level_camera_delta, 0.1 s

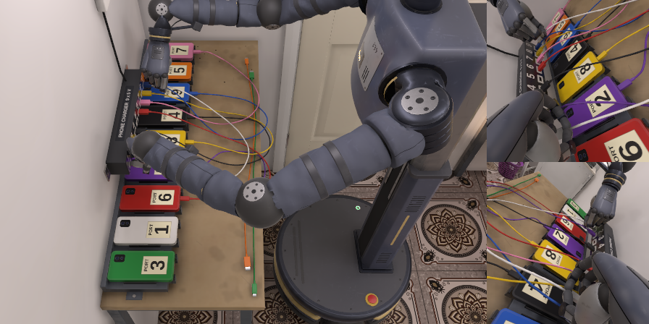R -233 1017 986, -8 100 -4, -7 -4 -100, 0, tips 18 40 107, 20 53 108, 7 45 63, -10 43 55, -22 42 50. L -256 1035 713, -26 96 -11, 14 -8 -99, 0, tips 17 -41 107, 19 -53 108, 6 -46 62, -10 -44 55, -22 -42 51. Base. Camera 1144, 0 82 58, 100 0 0

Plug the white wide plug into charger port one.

R500500500t501511493i501490493m500500500r500500500l500500500 L496499501t502488492i502511493m500500500r500500501l500500500 B500500500
